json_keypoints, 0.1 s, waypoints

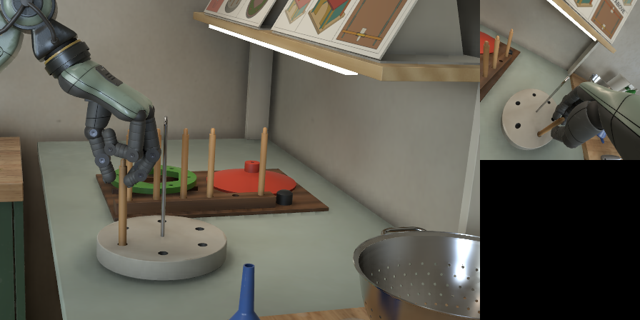R 585 -9 145, 0 0 -100, 91 -41 0, 13, tips 19 40 149, 31 72 150, 8 73 150, -13 48 79. Base. Camera 396 -1017 436, 33 91 -25, 94 -33 5
{"arm": {"points": [584.6, -9.0, 265.3, 569.4, -2.5, 145.3, 599.7, -15.9, 145.3], "thumb": [19.2, 40.3, 148.7], "index": [30.7, 72.5, 150.2], "middle": [8.4, 72.8, 150.0], "ring": [-13.2, 47.9, 79.3]}, "base": [0.0, 0.0, 0.000]}

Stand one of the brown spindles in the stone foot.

{"arm": {"points": [585.7, -8.1, 266.7, 569.9, -1.1, 146.7, 601.6, -15.3, 146.7], "thumb": [19.4, 39.3, 148.9], "index": [30.4, 72.8, 150.2], "middle": [7.4, 72.8, 150.0], "ring": [-13.2, 48.0, 79.9]}}
